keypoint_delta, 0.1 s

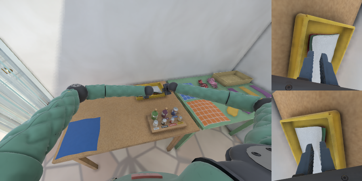R 295 669 725, -13 77 62, 15 64 -75, 14. L 75 669 678, -13 77 63, -16 -64 75, 14. Base. Head -12 42. Camera 754, 0 68 74, 100 0 0

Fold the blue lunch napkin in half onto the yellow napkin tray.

R500500500 L500500500500500500500500500 B500500500
